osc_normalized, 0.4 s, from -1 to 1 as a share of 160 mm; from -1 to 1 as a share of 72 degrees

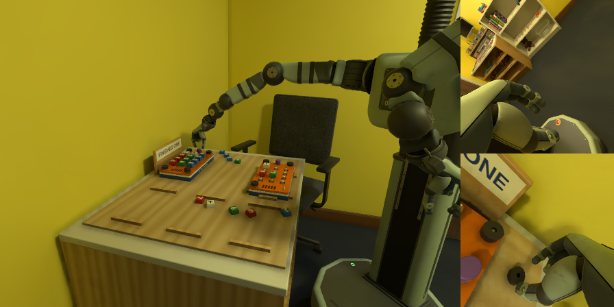R 500 -690 47, 0 0 -100, 46 -89 0, 20, tips 13 17 105, 13 62 105, 5 36 63, -8 34 56. L 358 237 152, 1 0 -100, 86 -51 1, 35, tips 12 -15 104, 20 -63 105, 6 -63 105, -9 -34 56. Base. Camera 948 436 433, -45 -83 -33, -88 48 0

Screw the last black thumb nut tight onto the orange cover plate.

[0.008, 0.016, -0.131, 0.000, 0.000, 0.000, 0.49, 0.000, 0.000, 0.000, 0.000, 0.000, 0.000, 0.000, 0.000, 0.000, 0.000, 0.000, 0.000, 0.000, 0.000, 0.000, 0.000, 0.000, 0.000, 0.13, 0.000, 0.000, 0.000, 0.000, 0.000, 0.000, 0.000, 0.000, 0.000, 0.000, 0.000, 0.000, 0.000, 0.000, 0.000]
